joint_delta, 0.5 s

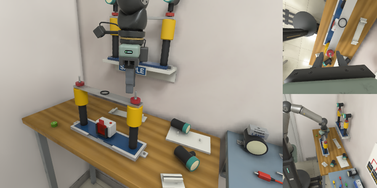R joints 80 12 -19 111 5 56 54, -7 -444 249, 0 -4 -100, 42 -91 4, 42. Torso joints 518. Base. Camera -216 -95 394, 41 -83 -38, -88 -46 7

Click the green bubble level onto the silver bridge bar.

R469434540624506356369501 B500500500
